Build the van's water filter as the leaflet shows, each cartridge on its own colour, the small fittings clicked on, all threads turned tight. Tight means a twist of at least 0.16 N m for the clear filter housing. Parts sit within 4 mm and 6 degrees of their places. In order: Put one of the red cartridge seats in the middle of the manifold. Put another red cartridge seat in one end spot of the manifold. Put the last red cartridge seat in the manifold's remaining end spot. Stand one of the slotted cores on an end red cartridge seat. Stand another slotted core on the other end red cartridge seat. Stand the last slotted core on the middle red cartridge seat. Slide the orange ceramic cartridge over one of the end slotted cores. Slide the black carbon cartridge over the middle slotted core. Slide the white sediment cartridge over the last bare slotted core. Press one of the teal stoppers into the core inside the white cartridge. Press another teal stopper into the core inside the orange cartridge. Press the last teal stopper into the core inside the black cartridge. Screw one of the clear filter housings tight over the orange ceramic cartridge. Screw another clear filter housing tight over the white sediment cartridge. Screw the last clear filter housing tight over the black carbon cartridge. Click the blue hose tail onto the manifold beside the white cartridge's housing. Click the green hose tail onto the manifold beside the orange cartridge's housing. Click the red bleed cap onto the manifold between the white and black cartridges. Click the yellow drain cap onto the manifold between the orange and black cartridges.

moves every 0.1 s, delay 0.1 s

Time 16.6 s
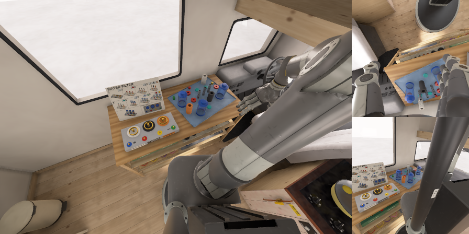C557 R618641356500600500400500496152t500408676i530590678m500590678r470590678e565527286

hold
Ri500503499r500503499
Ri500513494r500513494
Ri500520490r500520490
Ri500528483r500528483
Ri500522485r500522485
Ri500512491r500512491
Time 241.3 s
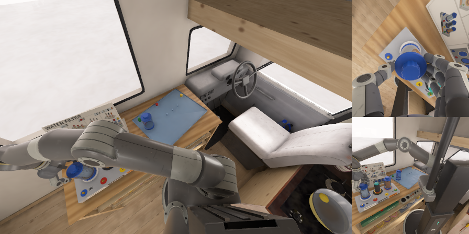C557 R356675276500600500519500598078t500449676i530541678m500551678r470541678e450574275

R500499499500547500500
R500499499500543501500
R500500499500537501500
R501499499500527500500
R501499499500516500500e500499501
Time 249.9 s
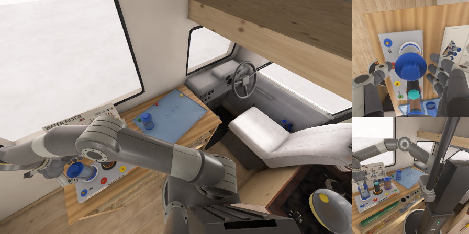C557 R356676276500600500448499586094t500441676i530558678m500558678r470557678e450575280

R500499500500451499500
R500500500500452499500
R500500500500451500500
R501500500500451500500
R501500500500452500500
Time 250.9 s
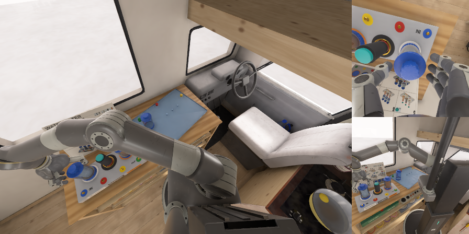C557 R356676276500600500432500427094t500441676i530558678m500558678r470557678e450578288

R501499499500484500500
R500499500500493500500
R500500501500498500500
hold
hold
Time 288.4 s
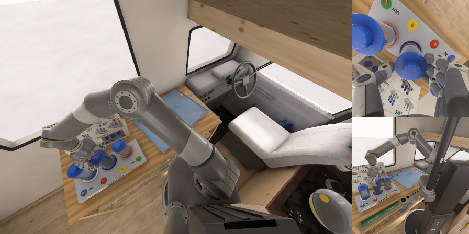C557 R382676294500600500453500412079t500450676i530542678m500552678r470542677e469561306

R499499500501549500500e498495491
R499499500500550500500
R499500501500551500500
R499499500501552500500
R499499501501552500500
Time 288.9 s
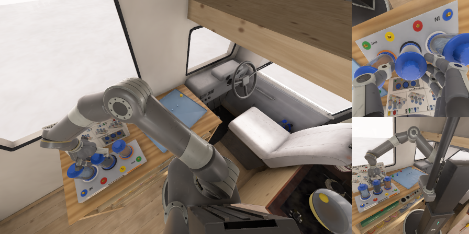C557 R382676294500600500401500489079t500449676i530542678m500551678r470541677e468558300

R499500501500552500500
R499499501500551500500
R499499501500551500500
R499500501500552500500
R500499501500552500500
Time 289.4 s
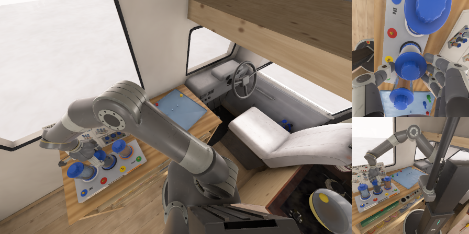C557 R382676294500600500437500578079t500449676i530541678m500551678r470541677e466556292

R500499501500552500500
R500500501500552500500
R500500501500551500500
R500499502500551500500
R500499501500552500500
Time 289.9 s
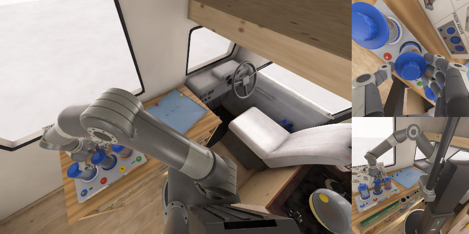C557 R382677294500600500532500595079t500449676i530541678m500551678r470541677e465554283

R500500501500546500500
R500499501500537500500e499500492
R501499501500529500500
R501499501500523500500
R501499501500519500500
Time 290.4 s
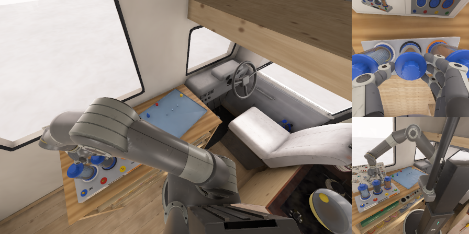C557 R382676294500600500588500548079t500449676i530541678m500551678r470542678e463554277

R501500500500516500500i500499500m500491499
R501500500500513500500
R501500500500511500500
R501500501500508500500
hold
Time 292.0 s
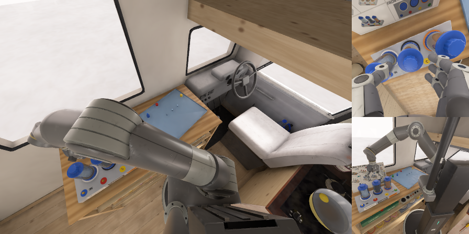C557 R382667294500600500599500514094t500442676i530552678m500559678r470553678e467549273

hold
R500500501
Rr500501500
Rt500495502i500511501m500505501r500509501
Rt500485503i500532498m500515502r500529498
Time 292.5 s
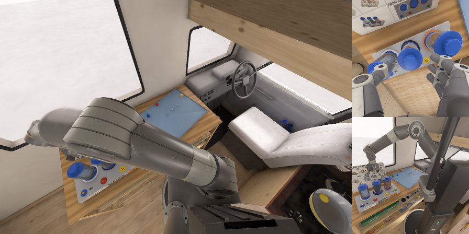C557 R382664294500600500599500514096t500440676i530558678m500559678r470558678e467549273

Rt500476502i500547490m500525501r500544493
Rt500474499i500548484m500526499r500552481
Rt500482498i500532485m500517498r500534485
Rt500489497i500517489r500519488
Ri500508493r500509493
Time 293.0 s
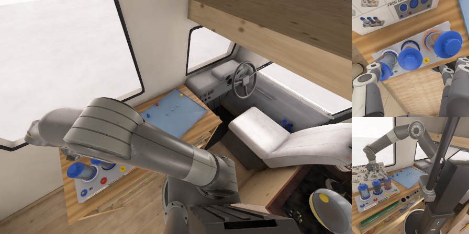C557 R382664294500600500599500514152t500411677i530618663m500590679r470617663e467549273

Rt500497499i500505496r500506495
R500498500t500503500i500508493m500496500
R501488501t500512500m500488500
R503478505500497500500t500512500r500501499
R511475520500490500500t500510499m500490499
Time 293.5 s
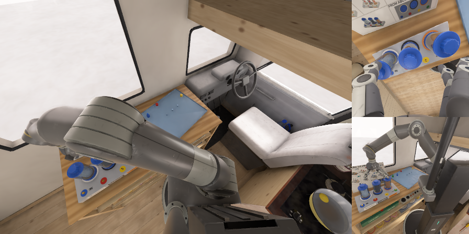C557 R383662294500600500599500514149t500412676i530622660m500585679r470624657e468548273

R520479536500482500500t500508499m500490499
R525490549500474500500t500507500m500489500
R528501553500468500500t500507500m500489500
R527509552500466499500t500507500m500488500
R526512549500465499500t500507500m500489500
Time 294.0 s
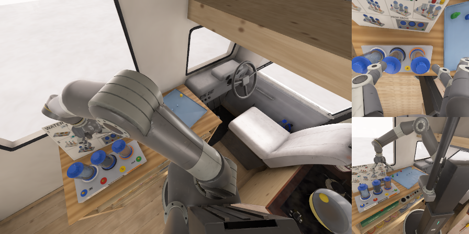C557 R394655318499600501582500558116t500427676i530622660m500566678r470625657e477542283

R525514546500465500500t500507500m500488500
R524514545500465500500t500508500m500488500
R523514544500465500500t500509500m500488500
R523515544500464500500t500509500m500488500
R523515544500465500500t500510500m500488500
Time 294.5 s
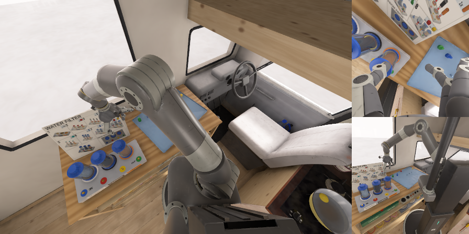C557 R408663343500600500527500596087t500437676i530622660m500548678r470625657e482544299

R524515544500465500500t500510500m500488500
R524516544500465500500t500509500m500488500
R524517546501465500500t500509500m500489500
R525520548501465500500t500511500m500495500
R526524549500466500500t500512500m500496500
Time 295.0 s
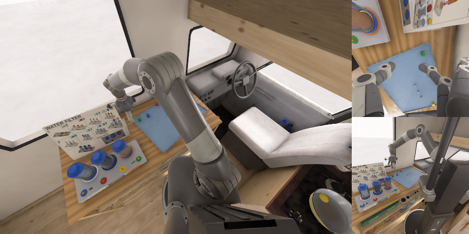C557 R421672369500600500459500591058t500450676i530622660m500531678r470625657e488551316

R526529549500469500500t500512500
R525533547500472500500t500513500
R521539538500478500500t500502499m500497499
R516542529501486501500t500505499i500501499m500491498r500497503
R508536516501493501500i500503497m500499500r500501500
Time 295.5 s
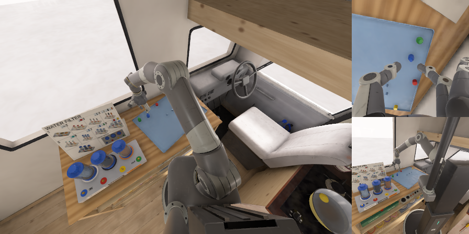C557 R433688391501600499421501561041t500464676i530622659m500528678r470625657e494567335

R502525505501497500500t500507499i500501499m500494499r500498502
R500513500t500503500i500503497m500505501r500501499
Rt500502500m500499500
Rt500502501i500505496m500505501r500504497
R500499500
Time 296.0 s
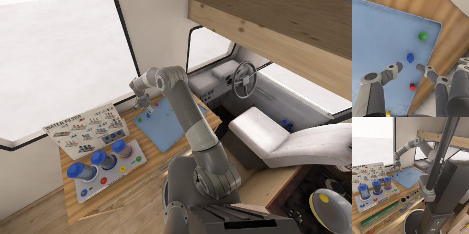C557 R436701396500600500416500555034t500468675i530621661m500525678r470622660e494575339

Rr500502498
Ri500501499
hold
hold
R500505499t500506500m500495500
R500511499
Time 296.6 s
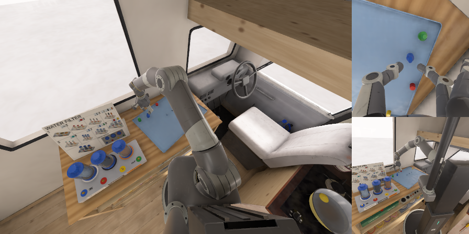C557 R436700396500600500417500555035t500470676i530625657m500528678r470625657e494575339

R500516500t500506500m500495500
R500518500t500506500m500495500e501512506
R501517499t500506500m500495500e501511506
R501512500t500506500m500495500
R500507500t500506500m500495500
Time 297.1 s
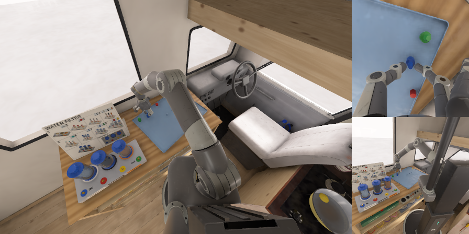C557 R436709395500600500417500555019t500478676i530625657m500521678r470625657e493580342

R500503500t500506500m500495500
R500501501t500506500m500495500
Rt500505498i500498502m500493497r500498502
Rt500509495i500494505m500485493r500493506
R500499500t500513494i500493506m500479490
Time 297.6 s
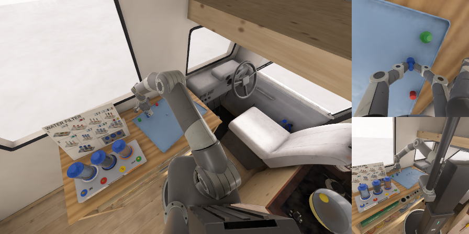C557 R435711396500600500417500555010t500483677i530625657m500517679r470625657e493581342

R501491500t500512494i500493506r500492506
R501481500t500513495i500492506m500479491r500492506
R500476500i500492506r500492506
R500477499i500492506r500492505
R500486499i500492505r500492505
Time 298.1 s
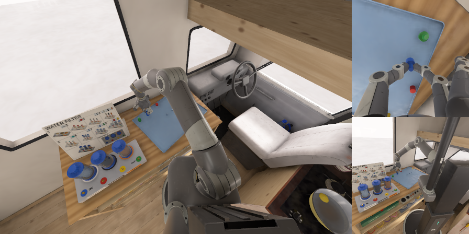C557 R435703396500600500417500555008t500484675i530612667m500516678r470612667e494577341

R500495500r500492505
Ri500497502r500492505
Ri500496502r500492504
R500498499
R500488499
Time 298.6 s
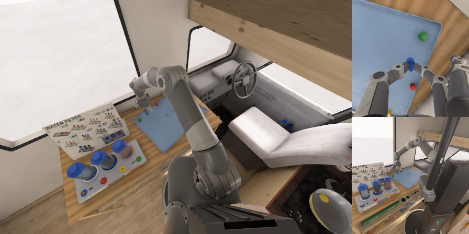C557 R436700396500600500417500555008t500484676i530604672m500516678r470599674e495575340

R500476500t500512495i500497502r500496502
R499460498i500496502
R498447495
R494441488i500499500
R490441481i500499500
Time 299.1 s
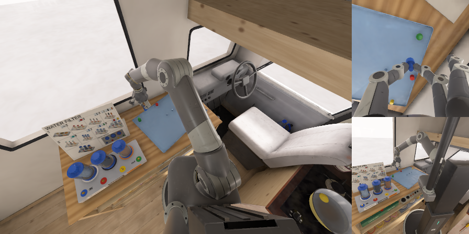C557 R435683395500600501417500555008t500484675i530599675m500516678r470595676e497565335

R485446472499499500500i500498501
R481453463
R477463455500498499500i500497501
R473472450500498499500
R471482446499498499500
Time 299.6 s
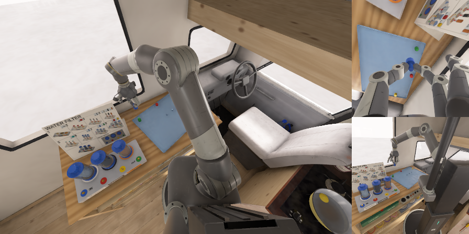C557 R424654374500600501415499553008t500484675i530595676m500516678r470595677e498549321

R471489445499498500500
R470495444500498500500
R470499443500497500500
R470502443499497500500
R470503444499497500500
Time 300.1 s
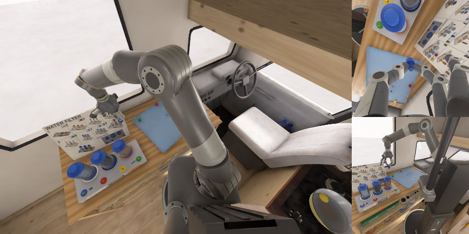C557 R408650343500600501413500549008t500484675i530595676m500516678r470595677e492543308

R470502444499497500500
R470502443500497500500
R470502443500497500500
R471502444500497501500
R470501444500497501500
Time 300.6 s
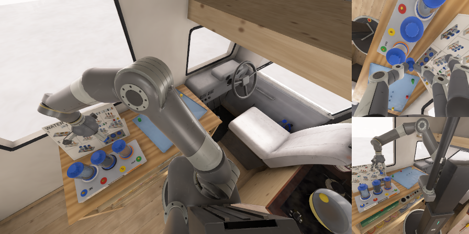C557 R393652315501600500411500545008t500484675i530595676m500516678r470595677e482544298

R471502444499497500500
R470503443499497500500
R470506444500498501500
R471510444500498501500
R472515446500497501500e472524480
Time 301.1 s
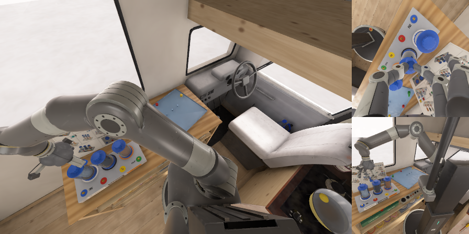C557 R374654280500600500408500540008t500484675i530595676m500516678r470595677e469551287

R473523449e471528480
R475531453500498501500
R479541459
R483550468
R488555480
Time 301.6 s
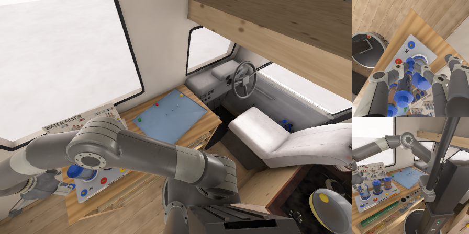C557 R361671254501600500407500537008t500484675i530595676m500516678r470595677e453568275

R493554489499499501500
R498542496
R500527501500500501500
R501513502
hold
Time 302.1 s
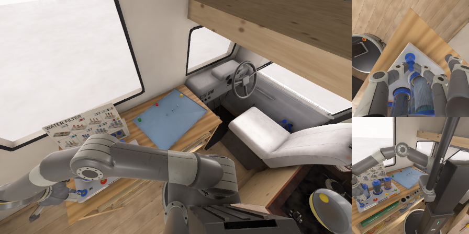C557 R358694249501600500407500536008t500484675i530595676m500516678r470594677e445583270

hold
hold
hold
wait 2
R500506500500500501500
R500512499
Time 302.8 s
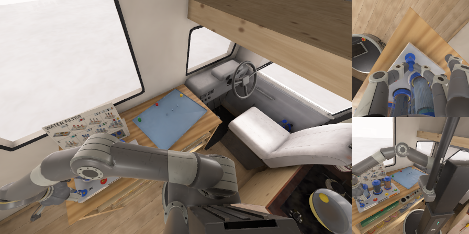C557 R358694249500600500407500536008t500484675i530595676m500516678r470594677e445583271

R501515500501500501500
R500513500
R501508500
hold
hold
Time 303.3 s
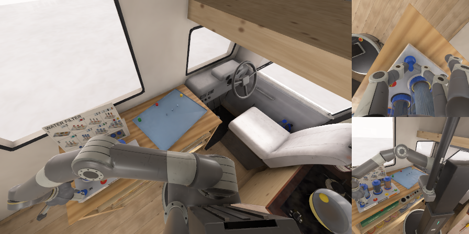C557 R358700249499600501407498536008t500484675i530595676m500516678r470594677e444586270

hold
R500502500t500519491i500502499m500468484r500503498
R500505500t500527486m500458475r500502499
R500508501i500501500m500457474r500501499
R501511501t500527486r500499500
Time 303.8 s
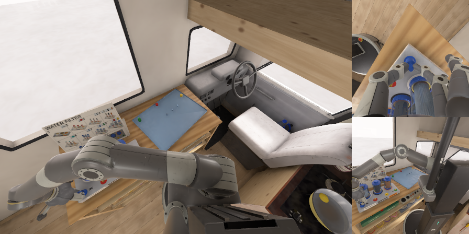C557 R358701249498600501407498536007t500485675i530596676m500515677r470596676e444586270

R500515501i500499501
R500518501t500527485m500458475
R501519501
R502519501
hold
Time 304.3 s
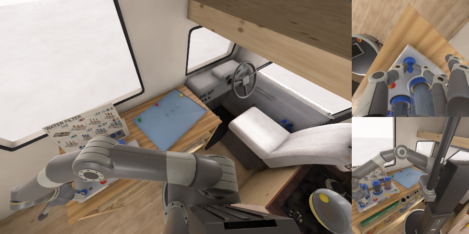C557 R357702249497600501407497536007t500484675i530596676m500514676r470595676e443587270

hold
hold
R502508501t500516494m500479491
R502500501t500501500m500499500
R502499502t500498500m500501500
